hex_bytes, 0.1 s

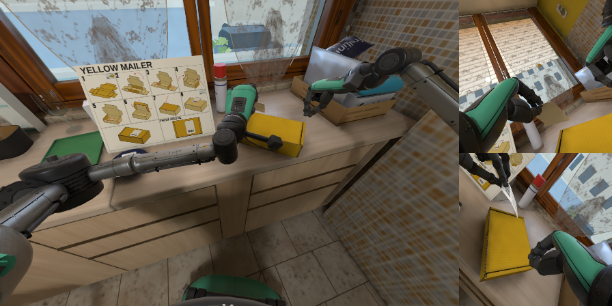R 267 278 459, -5 99 12, -54 -13 83, 0, tips 16 42 124, 24 51 125, 6 50 125, -10 41 60, -22 40 54. L 69 229 449, 29 47 83, -8 88 -47, 0, tips 15 -41 124, 24 -50 125, 6 -54 125, -10 -43 56, -22 -42 51. Base. Head 6 40. Camera 420, -1 72 70, 100 1 0

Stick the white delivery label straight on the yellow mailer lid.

7AB8568267F7812815FFF8008008008008008008008008008008008008008008008F67FF8598027DF7C4FFF800800800800800800800800800800800800800800800800800800800800
